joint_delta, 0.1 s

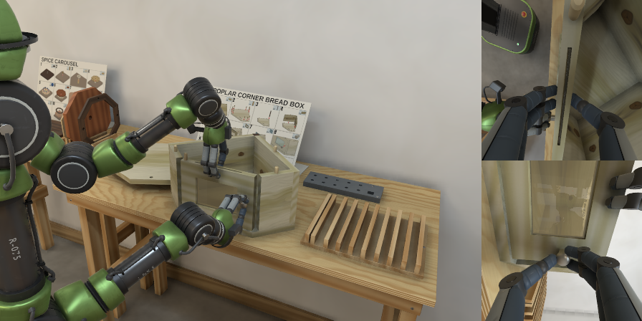R joints 8 -9 117 13 -60 -30, 612 -220 96, 96 27 -1, -4 18 98, 11, tips 0 -15 144, 12 13 146, -12 14 146. L joints -37 44 81 -31 -97 -138, 620 -118 165, 0 0 -100, 96 28 0, 14, tips 0 17 146, 12 -13 147, -12 -13 146. Torso joints 603. Base. Camera -91 -815 654, 69 59 -42, 66 -75 2

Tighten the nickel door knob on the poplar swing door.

R576533459807361629489t500513495i500487495m500485494 L501500501500499499486t500485495i500514495m500513495 B500500500
